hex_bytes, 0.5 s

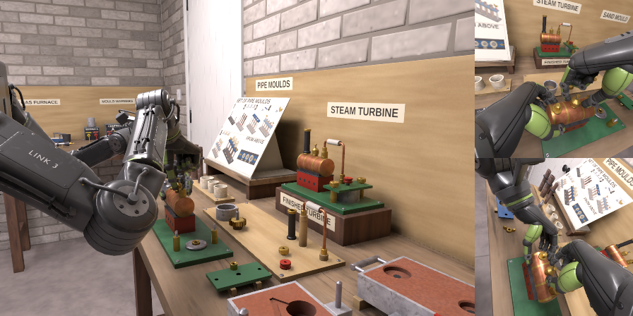R -151 216 844, 1 100 1, 34 -1 94, 11, tips 13 29 125, 19 66 126, 7 45 70, -9 41 62, -22 40 56. L -167 257 884, 29 72 -63, -91 0 -42, 44, tips 15 -16 125, 21 -74 125, 4 -76 126, -13 -70 122, -27 -71 109. Camera 1196, 0 18 98, 100 1 0

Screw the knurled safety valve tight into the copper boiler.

800800800800800800FFF8118B67EF80D7487E1800800800800800800800800800800800800800800800B38800800800800800800800800800800800800800800800
